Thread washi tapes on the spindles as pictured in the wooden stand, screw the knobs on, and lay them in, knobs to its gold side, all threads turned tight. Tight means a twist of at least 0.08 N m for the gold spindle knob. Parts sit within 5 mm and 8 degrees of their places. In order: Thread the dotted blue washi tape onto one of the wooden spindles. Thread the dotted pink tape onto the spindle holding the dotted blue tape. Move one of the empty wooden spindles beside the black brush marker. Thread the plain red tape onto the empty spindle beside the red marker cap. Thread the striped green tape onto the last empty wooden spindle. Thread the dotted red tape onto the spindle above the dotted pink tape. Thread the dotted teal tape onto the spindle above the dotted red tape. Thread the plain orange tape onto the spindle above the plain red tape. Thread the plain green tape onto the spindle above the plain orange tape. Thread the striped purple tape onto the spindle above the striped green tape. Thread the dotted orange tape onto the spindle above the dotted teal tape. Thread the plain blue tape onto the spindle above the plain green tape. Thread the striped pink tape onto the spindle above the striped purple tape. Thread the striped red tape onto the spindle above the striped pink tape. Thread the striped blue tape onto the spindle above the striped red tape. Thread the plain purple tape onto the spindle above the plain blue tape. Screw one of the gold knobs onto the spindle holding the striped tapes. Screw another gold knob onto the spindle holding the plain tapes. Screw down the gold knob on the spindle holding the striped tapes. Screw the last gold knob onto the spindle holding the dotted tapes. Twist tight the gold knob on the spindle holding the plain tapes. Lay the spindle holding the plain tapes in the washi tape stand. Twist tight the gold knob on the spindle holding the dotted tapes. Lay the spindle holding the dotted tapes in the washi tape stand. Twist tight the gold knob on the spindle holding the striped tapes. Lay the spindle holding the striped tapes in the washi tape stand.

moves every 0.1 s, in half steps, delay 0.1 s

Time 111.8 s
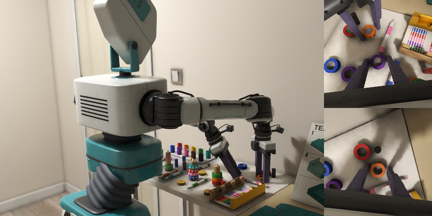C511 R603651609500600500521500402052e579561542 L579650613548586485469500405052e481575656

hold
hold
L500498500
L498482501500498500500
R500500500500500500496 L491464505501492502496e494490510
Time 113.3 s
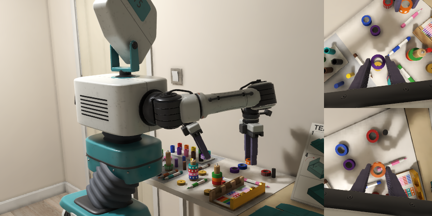C511 R588632611500600501522500402041e581548537 L545630631540591508521500402041e461563674

R400470512 L416474542498466508500
R398472511 L417472544498466508500
R399474513 L417472544496466509500
R399474513 L416472542496466509500
R398474511 L414474543496466509500
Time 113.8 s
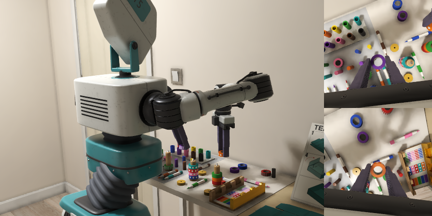C511 R560623614500600500521500402041e579542542 L522622643529594517551500414041e445558681

R399478510 L415478540495466507500
R405490511 L422492536494468506500
R415506510 L433508532494472506500
R448526507 L461526520498484504500
R485538502 L488536507499494503500
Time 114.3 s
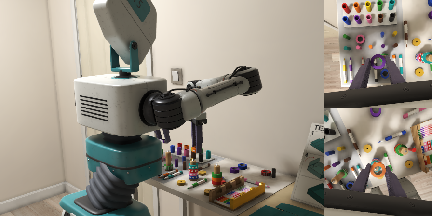C511 R532620617500600500522500402041e572540555 L499619654518596520576499434041e424557684

R502528499 L500526500
L502508499
hold
hold
R498512501499502498500
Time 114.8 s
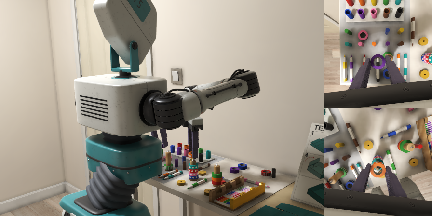C511 R531625617500600500522500402041e572542555 L498623655517597520576500435041e425558684

R497526502
R498532501e496510509
R500532500
R500526500
R500518500500500500511
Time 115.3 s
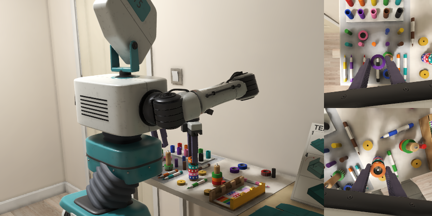C511 R531631617500600500521500402041e572544557 L498623655517597520576500435041e425558684

hold
hold
hold
hold
R500500500
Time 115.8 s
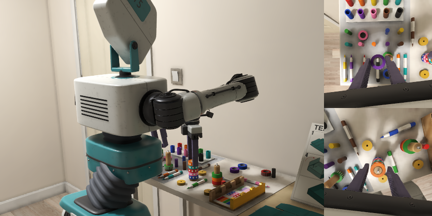C511 R531634617500600500521500402052e572545558 L498623655517597520576500435041e425558684

R500498500
R500482500
R505464501 L500498500
R531460514501500495500 L503486498505502497500
R563464528503500489500 L510476494511502491500
R583480540502500487500 L527486482519500484500
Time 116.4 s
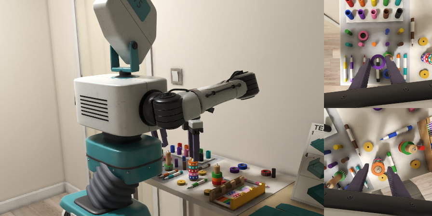C511 R534627619502600500521500402052e572542557 L498622654518596521576500435041e425558684

R592498544502500487500 L538502473523500480500
R594508543504500486500 L531514477520500483500
R595508544504500484500 L518518487514500488500
R593508545504500484500 L507512496507500492500
R593512545503500485500
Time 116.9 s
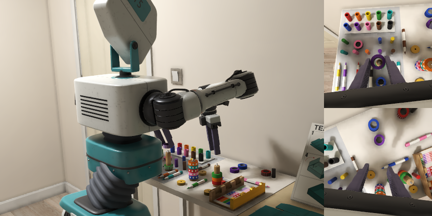C511 R559626630515599503520500402052e571543558 L506623649531587537576501435041e437561683

R594516543503500485500 L500502500
R591520542505500485500
R583534540505500485500
R571548535504500486500
R546550524505500488500
